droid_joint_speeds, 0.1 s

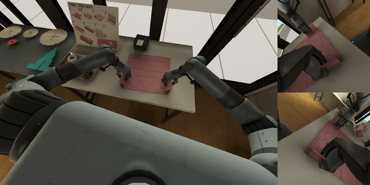R joints 38 43 -50 102 78 -71 -48, 503 -72 39, 4 -11 -99, -16 98 -12, 22, tips 16 27 123, 25 65 124, 6 67 124, -14 63 121. L joints 9 64 -26 117 81 -67 -47, 450 254 37, -2 13 -99, -17 98 14, 23, tips 17 -25 123, 25 -64 124, 6 -66 124, -14 -62 120. Torso joints 679. Base. Head 19 64. Camera 108 20 612, 41 14 -90, 32 -95 0

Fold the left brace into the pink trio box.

[0.02, 0.06, 0.06, 0.10, 0.04, -0.06, 0.06, 0.73, 0.000, -0.009, 0.000, 0.000, 0.000, 0.000, 0.000, 0.000, 0.000, -0.001, 0.017, 0.002, -0.04, 0.10, 0.11, 0.10, 0.10, -0.04, 0.03, 0.71, 0.000, 0.009, 0.000, 0.000, 0.000, 0.000, 0.000, -0.012, 0.001, -0.001, -0.012, 0.001, 0.001, 0.000, 0.000, -0.01, 0.00, 0.00]
